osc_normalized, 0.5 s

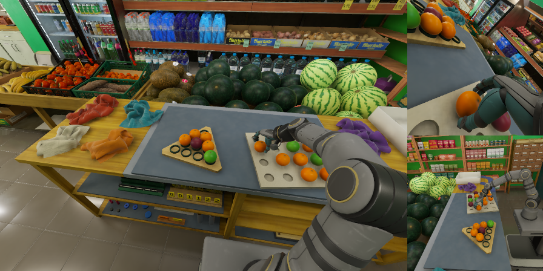R 540 -17 55, 5 3 -100, 85 53 6, 59, tips 13 4 105, 18 75 106, 4 74 105. Base. Camera 21 170 577, 72 10 -69, 14 -99 0

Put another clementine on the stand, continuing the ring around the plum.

[0.000, -0.004, -0.007, 0.000, 0.000, 0.000, -0.27, 0.000, -0.010, 0.000, -0.001, -0.044, 0.000, -0.001, -0.011, -0.006, 0.000, 0.000, 0.000]
